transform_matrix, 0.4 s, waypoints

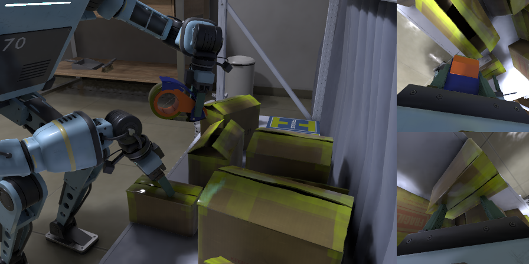R 467 77 419, 21 39 -90, -88 47 0, 79. L 459 274 568, -12 -13 -99, 68 -73 1, 58. Base. Camera 917 -535 899, -44 80 -40, 88 48 0
right matrix: -0.417 -0.885 0.208 0.467 -0.795 0.466 0.388 0.077 -0.440 -0.003 -0.898 0.419; gripper: 0.079
left matrix: 0.722 0.682 -0.115 0.459 0.670 -0.731 -0.125 0.274 -0.170 0.013 -0.985 0.568; gripper: 0.058
base: 0.000 0.000 0.000

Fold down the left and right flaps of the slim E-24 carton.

right matrix: -0.640 -0.692 0.333 0.439 -0.619 0.722 0.310 0.075 -0.455 -0.007 -0.890 0.430; gripper: 0.054
left matrix: 0.789 0.600 -0.136 0.506 0.589 -0.800 -0.113 0.240 -0.177 0.009 -0.984 0.555; gripper: 0.048
